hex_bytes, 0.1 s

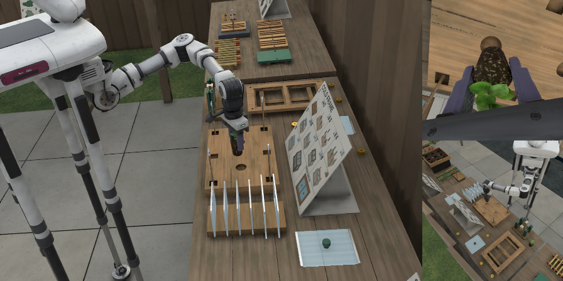R -13 915 1299, 1 100 -1, -47 1 88, 41. Base. Camera 1058, -6 56 82, 99 11 0

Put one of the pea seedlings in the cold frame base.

7E97F4827800800800A9F800800800
